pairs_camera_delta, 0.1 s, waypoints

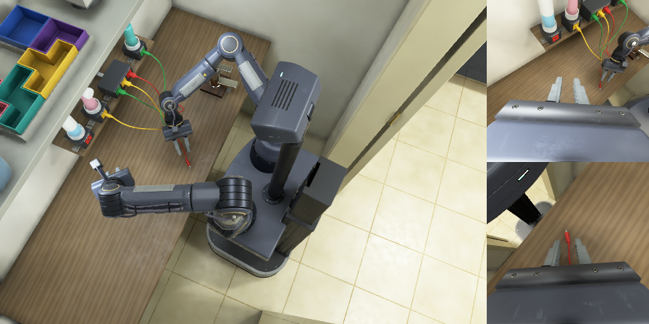R -246 -48 1561, 17 81 57, -94 30 -15, 29. L -405 36 1181, -31 -29 91, 90 -41 18, 22. Base. Camera 1526, 3 -35 -94

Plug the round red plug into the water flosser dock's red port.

R: position x=+1 y=+12 z=+11 rotation rx=-1.4 ry=-0.5 rz=-3.0 | L: position x=+0 y=-1 z=+1 | base forward=+0 left=+0 turn_left=+0.0
